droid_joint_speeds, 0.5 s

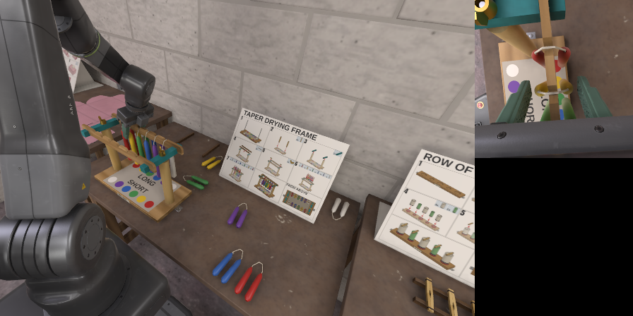R joints -39 33 93 28 42 -69, 436 325 200, 0 41 -91, 100 -1 0, 56. Torso joints 448. Base. Camera 35 -351 649, 69 39 -61, 54 -83 8

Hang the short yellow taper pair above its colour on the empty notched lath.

[0.00, -0.08, -0.04, -0.05, 0.10, 0.08, 0.49, 0.000, 0.000, 0.000, 0.000]
